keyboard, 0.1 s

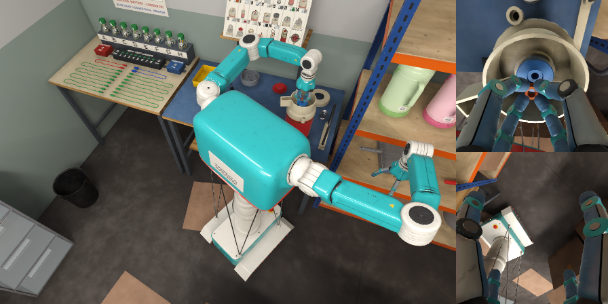R 597 1040 538, 1 100 -1, -48 0 -88, 126, tips 0 -72 124, 72 0 123, 0 73 123, -73 0 123. L 290 972 958, -1 100 0, 91 1 41, 12, tips 0 12 123, 13 0 123, 0 -14 123, -13 0 123. Base. Camera 2019, -5 82 56, 100 6 0

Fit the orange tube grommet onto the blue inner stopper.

L> d1 f2 w1 x12
